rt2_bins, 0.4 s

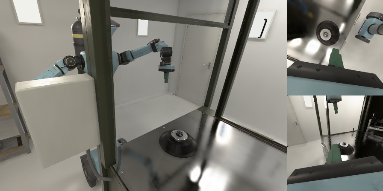R 348 -74 392, 41 91 -9, 90 -38 20, 0. L 529 295 504, 15 -2 -99, -98 -16 -15, 0. Camera 1213 -469 841, -71 57 -42, 61 79 4

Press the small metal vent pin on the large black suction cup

0 146 155 120 136 142 105 255 142 133 120 127 127 149 255
